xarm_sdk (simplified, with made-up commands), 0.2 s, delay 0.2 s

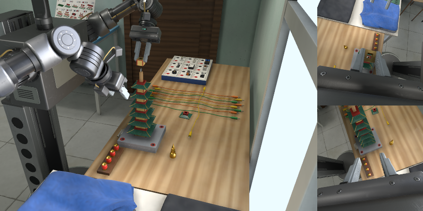R 445 -197 330, 10 62 -78, 99 -15 0, 46. L 448 8 377, 1 -63 -78, -100 -2 0, 25. Base. Camera 803 -933 762, -25 82 -51, 96 29 1
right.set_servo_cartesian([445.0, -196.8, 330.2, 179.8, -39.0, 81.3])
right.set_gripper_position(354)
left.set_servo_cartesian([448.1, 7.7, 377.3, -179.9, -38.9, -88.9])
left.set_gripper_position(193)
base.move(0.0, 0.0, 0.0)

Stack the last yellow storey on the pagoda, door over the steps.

right.set_servo_cartesian([444.9, -197.0, 330.2, 179.8, -39.0, 81.3])
left.set_servo_cartesian([447.1, 6.8, 365.1, -180.0, -38.9, -89.0])
left.set_gripper_position(0)
